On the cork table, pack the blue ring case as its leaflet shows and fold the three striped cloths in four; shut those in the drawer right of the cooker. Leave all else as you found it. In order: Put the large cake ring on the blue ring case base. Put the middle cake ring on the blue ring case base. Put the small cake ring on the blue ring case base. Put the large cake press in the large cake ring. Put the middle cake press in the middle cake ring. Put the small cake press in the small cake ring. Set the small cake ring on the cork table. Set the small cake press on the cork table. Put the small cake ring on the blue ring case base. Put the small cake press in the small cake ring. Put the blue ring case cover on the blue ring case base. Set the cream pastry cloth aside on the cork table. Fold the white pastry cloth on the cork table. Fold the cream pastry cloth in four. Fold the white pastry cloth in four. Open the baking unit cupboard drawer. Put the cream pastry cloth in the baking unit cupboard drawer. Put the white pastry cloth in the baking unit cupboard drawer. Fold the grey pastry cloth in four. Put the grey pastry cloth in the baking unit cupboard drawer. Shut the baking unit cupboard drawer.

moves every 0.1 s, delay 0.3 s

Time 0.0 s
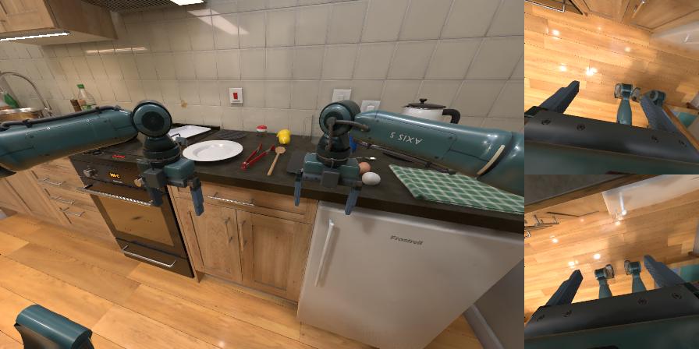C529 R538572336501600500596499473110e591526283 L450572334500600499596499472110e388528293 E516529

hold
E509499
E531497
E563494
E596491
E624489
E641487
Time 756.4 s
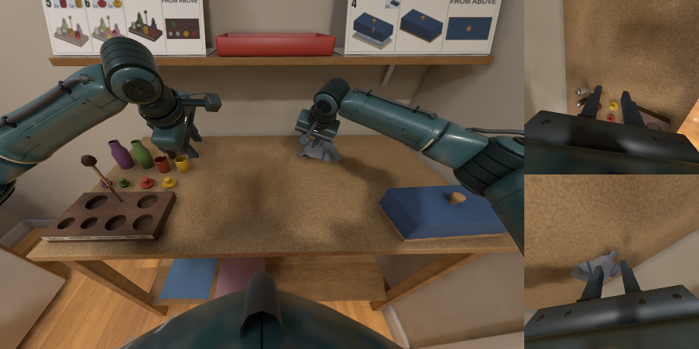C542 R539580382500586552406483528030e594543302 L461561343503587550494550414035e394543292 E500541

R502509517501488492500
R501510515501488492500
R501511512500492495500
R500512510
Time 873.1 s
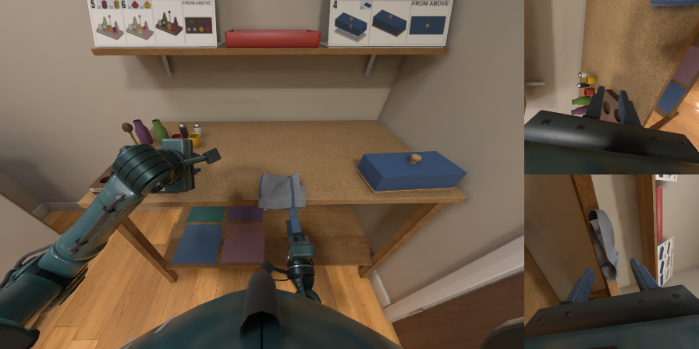C542 R521610328495486599501401486064e582614225 L458574345500557582500582443026e403589277 E500541

hold
R498501505502502500500
R495501510504502500497
R494501511504502500500
R496500511504502500500
R497500510503502501500
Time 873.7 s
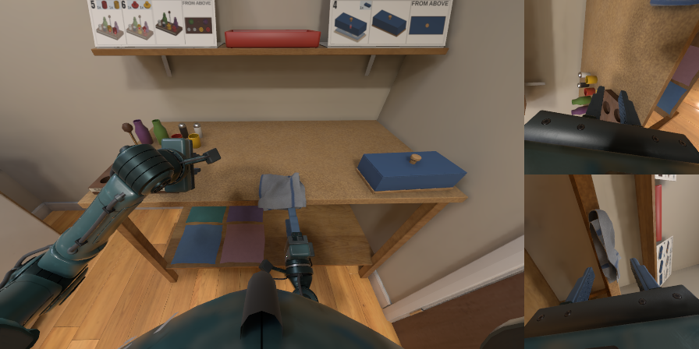C542 R521611329496484599500401484064e581614225 L458574345500557582500582443026e403589277 E500541

R498500509502501501500
R499500508502501500500
R500500508
R500500507501501500500
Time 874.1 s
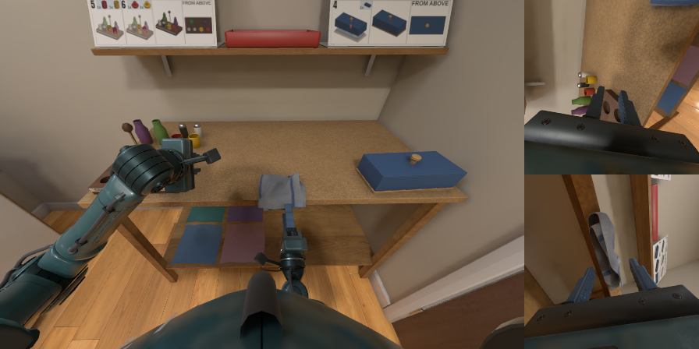C542 R519611333499479598501402479061e577615230 L458574345500558582500582442026e403589277 E500541

R500500506502501500495
R500499505
R500498503501500500491
R500498501501500500500
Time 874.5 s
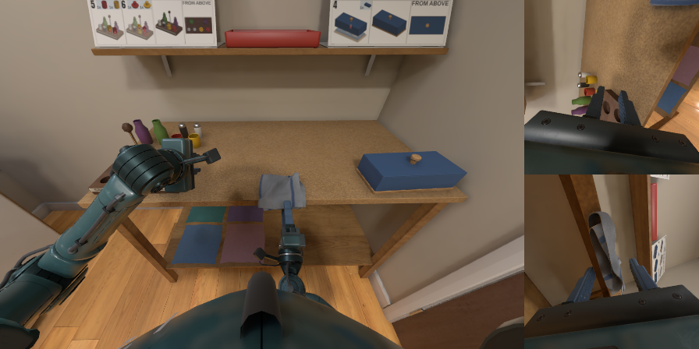C542 R519611337500476597500403476061e576616233 L458574345500557582500582443026e403589277 E500541

R500498500502500500496
R500498500502500500500
R500497500501500500496
R500497500
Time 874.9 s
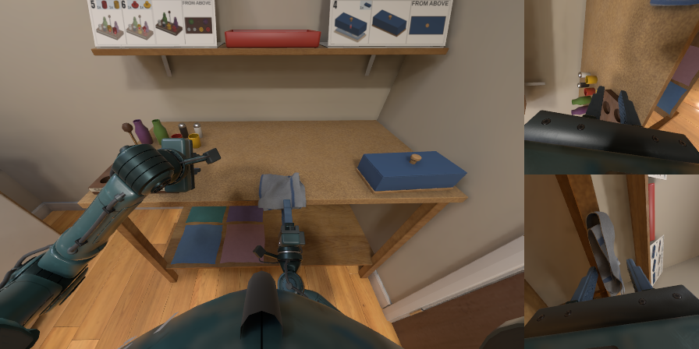C542 R519610338501474597500403474049e575616235 L458574345500557582500582443026e403589277 E500541

R500497500501500500496
R500498499
R500498499500500500495
R500497499
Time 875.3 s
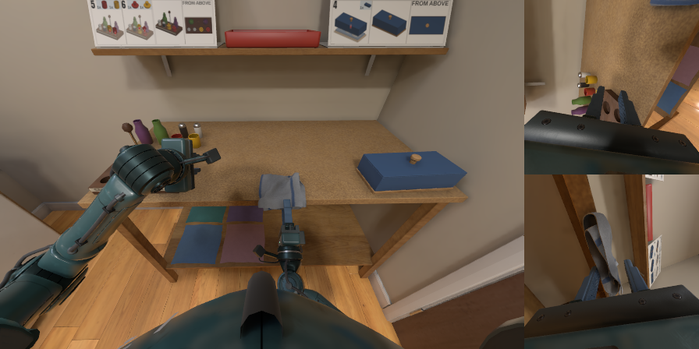C542 R519609338501473596500404473041e575616235 L458574345500557582500582443026e403589277 E500541

R500497500499500500496
R500497500498500500500
R500497500497500500495
R500498501496500500500
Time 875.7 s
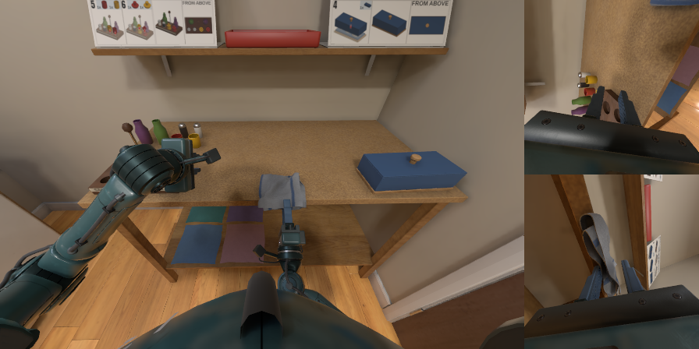C542 R519608337501472596500404472032e575616235 L458574345500557582500582443026e403589277 E500541

R500499502495500500500
R500499502495500500500
R500499502495500500496
R500499502495500500500
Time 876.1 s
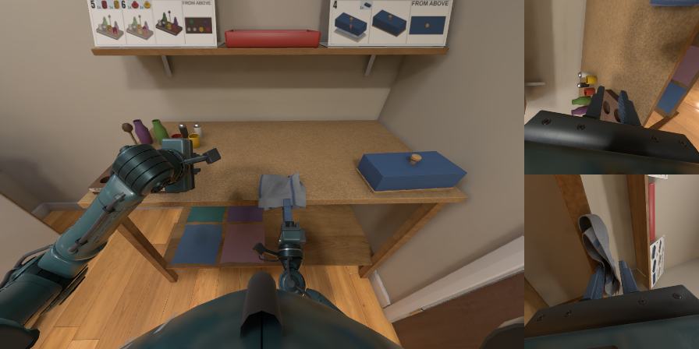C542 R519607338501477597500403477026e575616234 L458574345500557582500582443026e403589277 E500541

R500500502495500500500
R500500503496500500500
R500501503496500500500
hold
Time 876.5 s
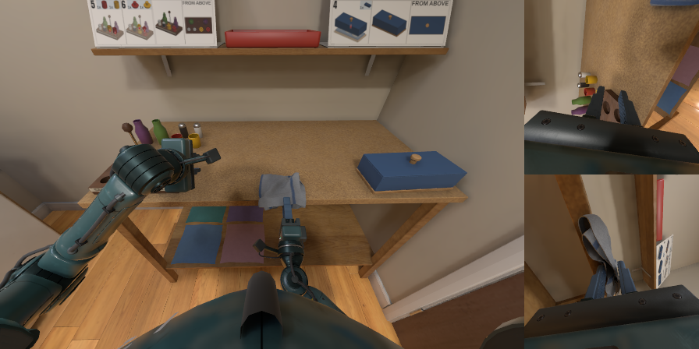C542 R519606339500485599500401485022e573616232 L458574345500557582500582443026e403589277 E500541

R500500500499500500497
hold
hold
hold
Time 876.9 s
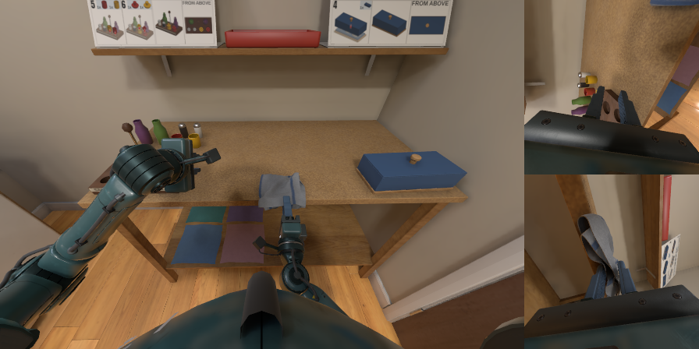C542 R519606339500489599500401489022e572617231 L458574345500557582500582443026e403589277 E500541

hold
R500500500500500500497
hold
hold
hold
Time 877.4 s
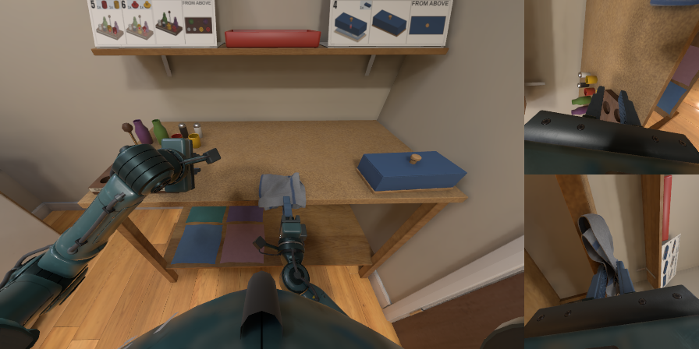C542 R519606339501489599500401489017e572617231 L458574345500557582500582443026e403589277 E500541

R500500500500500500496
R500501500
hold
hold
R500500500500500500487
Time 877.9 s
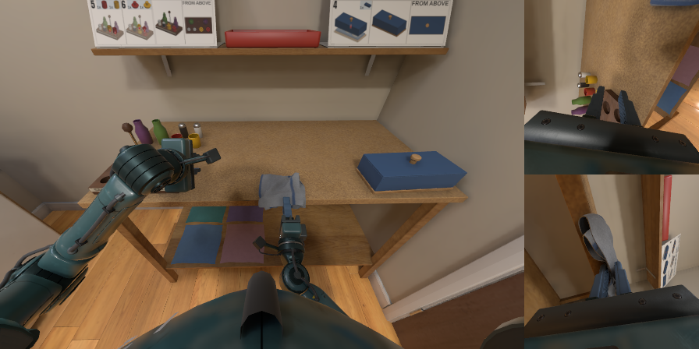C542 R519607339501489599500401489013e572617231 L458574345500557582500582443026e403589277 E500541

hold
hold
hold
hold
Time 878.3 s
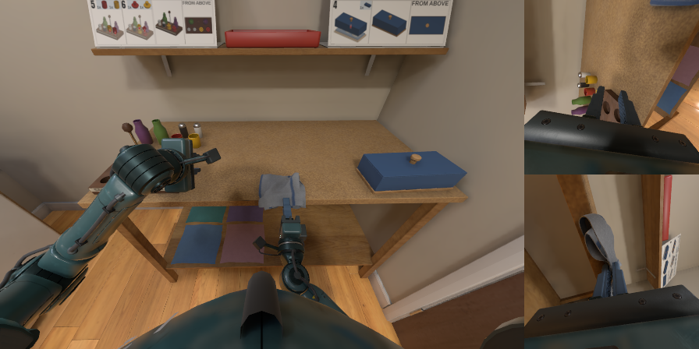C542 R519607339501489599500401489004e572617231 L458574345500557582500582443026e403589277 E500541

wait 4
Re515497515
Re527493530
Re530490537
Re526488537
Re523486537
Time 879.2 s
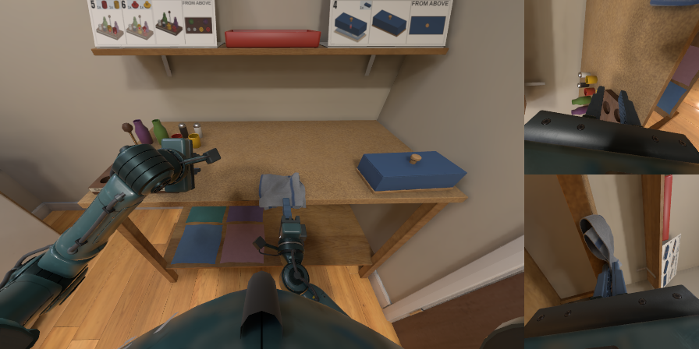C542 R519607339501489599500401489004e578615237 L458574345500557582500582443026e403589277 E500541

Re519484537
Re516482537
Re512480537
R500500501e509479536
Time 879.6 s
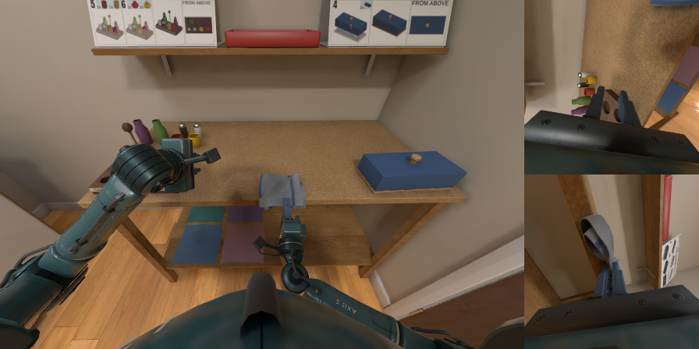C542 R519606339500489599500401489004e586611249 L458574345500557582500582443026e403589277 E500541

Re506479535
R500500500499500501500e504478534
Re501476534
Re498475533
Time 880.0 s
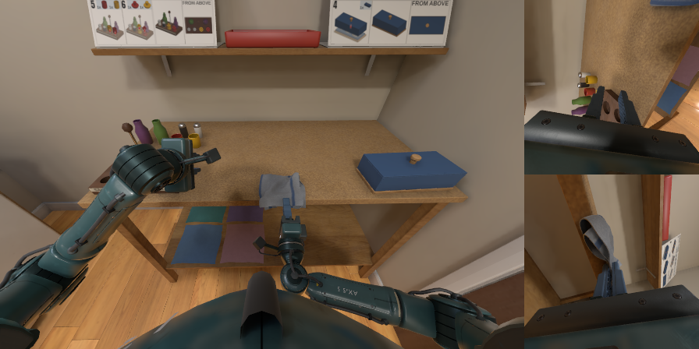C542 R519607339500489599500401489004e592601268 L458574345500557582500582443026e403589277 E500541

Re494475532
Re492474531
R499500501e489474530
Re486473528
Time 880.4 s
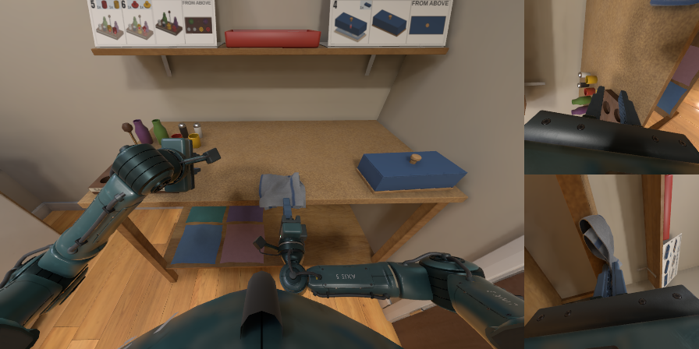C542 R519606339500489599500401489004e592593279 L458574345500557582500582443026e403589277 E500541

Re483473527
R500500500e481472525
R500499500498500500500e484475520
R500496500495501500500e496484510
